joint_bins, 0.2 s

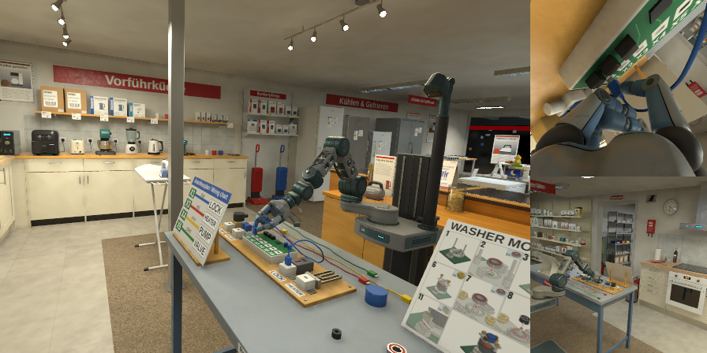R joints 57 -71 33 107 11 -17 10, 746 -49 79, 84 3 -54, 54 2 84, 0, tips 0 25 125, 17 0 155, 0 -17 91, -17 0 155. Torso joints 555. Base. Camera 1295 1003 467, -47 -87 -15, -88 47 5

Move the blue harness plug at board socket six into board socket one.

128 129 131 127 128 126 128 0 128 128 128 128 128 128 128 128 128 128 128 128 128 128 128 128
